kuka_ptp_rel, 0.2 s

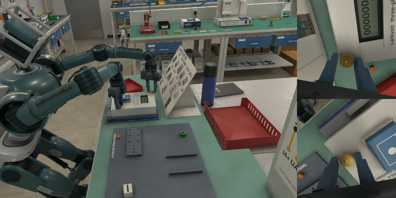R joints 117 12 -111 96 -64 74 105, 419 -1 94, -1 0 -100, 50 87 0, 31. L joints 101 11 -104 45 106 -90 -87, 615 118 93, 0 -1 -100, -87 50 0, 31. Torso joints 266. Base. Camera 420 -1019 710, 13 85 -51, 98 -18 -5

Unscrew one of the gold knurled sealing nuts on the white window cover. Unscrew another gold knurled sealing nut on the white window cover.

R: PTP_REL {A1 2.18, A2 -1.07, A3 -2.71, A4 -0.18, A5 2.54, A6 -1.92, A7 21.68}
L: PTP_REL {A1 -0.81, A2 0.14, A3 2.16, A4 -0.03, A5 -2.03, A6 -0.85, A7 -23.00}
